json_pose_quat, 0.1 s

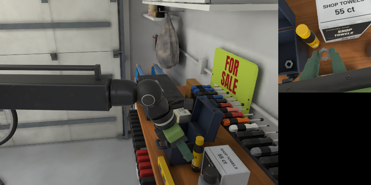R -93 -961 115, 4 -50 -87, -100 -7 0, 25. Camera -609 -743 565, 91 -12 -40, -13 -99 -1
{"arm": {"position": [-0.093, -0.961, 0.115], "rotation": [0.176, 0.707, -0.658, 0.190], "gripper": 0.025}}

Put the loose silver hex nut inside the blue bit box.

{"arm": {"position": [-0.094, -0.962, 0.139], "rotation": [0.169, 0.709, -0.660, 0.183], "gripper": 0.000}}
